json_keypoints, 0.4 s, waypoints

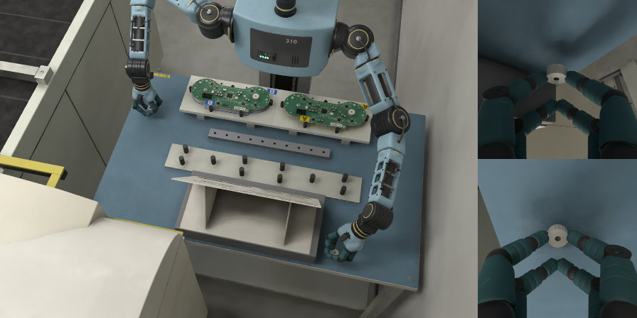R 232 -473 23, 10 0 -99, -1 100 0, 17, tips 18 -16 130, 19 17 131, -19 6 127, -19 -6 127. L 648 282 40, 31 -43 -85, 81 58 0, 18, tips 19 16 130, 19 -18 131, -19 -6 127, -19 6 127. Base. Camera 1211 152 1526, -49 -14 -86, -23 97 -3
{"right": {"points": [219.4, -473.3, 142.8, 232.0, -491.8, 23.4, 231.5, -454.4, 23.5], "thumb": [18.3, -16.2, 130.2], "index": [18.6, 17.5, 130.8], "middle": [-18.6, 5.5, 126.7], "ring": [-18.6, -5.8, 126.9]}, "left": {"points": [610.3, 333.4, 141.6, 663.0, 292.8, 40.0, 632.2, 270.9, 39.8], "thumb": [19.0, 15.8, 130.4], "index": [18.6, -18.2, 130.8], "middle": [-18.6, -5.8, 126.9], "ring": [-18.6, 5.8, 127.0]}, "base": [0.0, 0.0, 0.000]}

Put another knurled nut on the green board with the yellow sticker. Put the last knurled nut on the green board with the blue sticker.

{"right": {"points": [219.5, -473.4, 202.8, 231.9, -484.5, 83.4, 231.6, -461.7, 83.5], "thumb": [18.3, -5.8, 126.5], "index": [18.6, -0.4, 123.9], "middle": [-18.6, 1.8, 124.9], "ring": [-18.6, -2.0, 125.0]}, "left": {"points": [584.4, 358.2, 211.7, 630.6, 313.1, 109.9, 611.9, 299.8, 109.9], "thumb": [18.5, 6.3, 127.0], "index": [18.6, -2.7, 124.8], "middle": [-18.6, -3.4, 126.0], "ring": [-18.6, 3.0, 126.1]}, "base": [0.2, 0.0, 0.000]}
